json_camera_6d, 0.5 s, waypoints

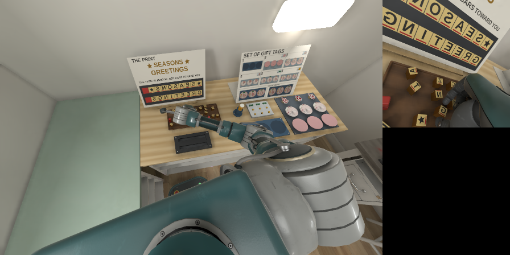R -33 -64 795, -1 43 90, 24 -87 42, 13, tips 15 27 124, 15 66 126, 6 43 75, -10 40 66, -21 39 59. Base. Head -20 64. Camera 1521, 0 -44 -90
{"arm": {"position": [-0.033, -0.064, 0.795], "rotation": [-0.970, -0.222, 0.098, 0.243, -0.873, 0.424], "gripper": 0.013, "thumb": [0.015, 0.027, 0.124], "index": [0.015, 0.066, 0.126], "middle": [0.006, 0.043, 0.075], "ring": [-0.010, 0.040, 0.066], "little": [-0.021, 0.039, 0.059]}, "base": [0.000, 0.000, 0.000], "head": [-0.350, 1.118]}

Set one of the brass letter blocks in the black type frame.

{"arm": {"position": [-0.033, -0.062, 0.799], "rotation": [-0.974, -0.209, 0.091, 0.228, -0.875, 0.427], "gripper": 0.004, "thumb": [0.015, 0.032, 0.124], "index": [0.015, 0.060, 0.126], "middle": [0.006, 0.043, 0.075], "ring": [-0.010, 0.040, 0.066], "little": [-0.021, 0.039, 0.060]}, "base": [0.000, 0.000, 0.000], "head": [-0.350, 1.117]}
